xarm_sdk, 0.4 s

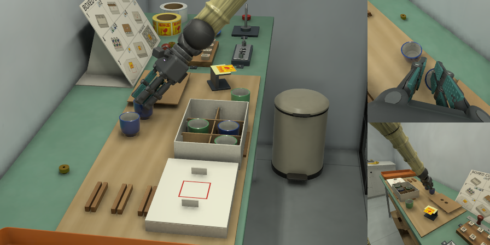R 836 42 881, 51 50 -70, 71 -71 0, 22. Base. Camera 75 1362 1614, 39 -79 -47, -90 -42 -3
arm.set_servo_cartesian([836.2, 42.3, 880.8, 179.7, -45.5, 45.2])
arm.set_gripper_position(167)
base.move(0.0, 0.0, 0.0)

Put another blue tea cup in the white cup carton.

arm.set_servo_cartesian([835.9, 43.0, 877.0, 179.8, -45.6, 45.2])
base.move(0.2, 0.0, 0.0)
